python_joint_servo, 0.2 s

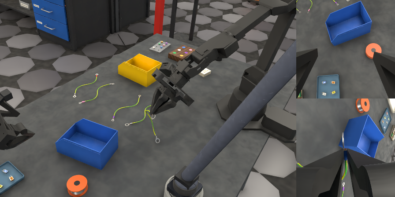R joints 71 -11 130 3 15 101, 193 -84 145, 23 68 -70, 45 57 69, 3. L joints 25 -27 122 36 63 97, 286 250 241, 14 -64 -76, -98 4 -22, 66. Camera -214 408 667, 53 -60 -60, -73 -68 5
right.servo_j([1.232, -0.194, 2.273, 0.048, 0.267, 1.761])
right.gripper.move(0.003)
left.servo_j([0.430, -0.469, 2.128, 0.624, 1.093, 1.696])
left.gripper.move(0.066)

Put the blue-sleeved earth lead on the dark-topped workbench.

right.servo_j([1.236, -0.104, 2.326, 0.051, 0.145, 1.775])
right.gripper.move(0.000)
